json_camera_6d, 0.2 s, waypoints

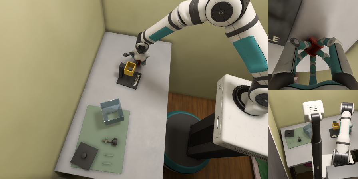R 36 -208 1021, -5 19 98, 66 -73 18, 30, tips 0 -25 145, 30 -9 147, 11 14 142, -16 21 145, -25 -7 145. Base. Camera 1716, 6 -45 -89
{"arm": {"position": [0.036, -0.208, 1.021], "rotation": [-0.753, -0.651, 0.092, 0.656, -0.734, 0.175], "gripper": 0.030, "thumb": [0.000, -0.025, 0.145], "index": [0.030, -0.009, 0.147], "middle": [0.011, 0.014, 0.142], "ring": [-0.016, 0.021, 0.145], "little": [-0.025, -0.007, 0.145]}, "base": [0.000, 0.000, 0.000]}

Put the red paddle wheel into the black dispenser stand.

{"arm": {"position": [0.037, -0.216, 1.000], "rotation": [-0.756, -0.648, 0.094, 0.653, -0.734, 0.185], "gripper": 0.015, "thumb": [0.000, -0.016, 0.141], "index": [0.009, -0.005, 0.137], "middle": [0.006, 0.008, 0.138], "ring": [-0.005, 0.010, 0.138], "little": [-0.010, -0.005, 0.138]}, "base": [0.000, 0.000, 0.000]}
